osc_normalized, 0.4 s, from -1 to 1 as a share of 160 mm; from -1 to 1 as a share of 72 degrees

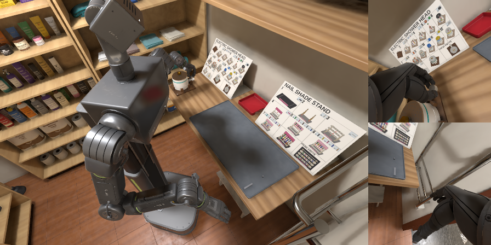R 380 -199 138, 0 0 -100, 100 0 0, 81, tips 13 -10 103, 18 89 104, 3 90 105, -11 90 102, -24 88 86. L 76 608 183, 0 0 -100, -58 -82 0, 12, tips 13 -28 105, 20 -52 105, 6 -52 105, -8 -35 48, -18 -35 44. Base. Camera 399 -407 925, -26 60 -75, 96 27 -11

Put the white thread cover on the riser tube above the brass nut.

[0.000, 0.000, 0.000, 0.000, 0.000, 0.000, -1.00, 0.000, 0.000, 0.000, 0.000, 0.000, 0.000, 0.000, 0.000, 0.000, 0.000, 0.000, 0.000, 0.000, 0.000, 0.000, -0.510, 0.343, 0.007, 0.001, -0.002, 0.067, 1.00, 0.000, 0.000, 0.000, 0.000, 0.000, 0.000, 0.000, 0.000, 0.000, 0.000, 0.000, 0.000, 0.000, 0.000, 0.000, 0.000, 0.000, 0.000]
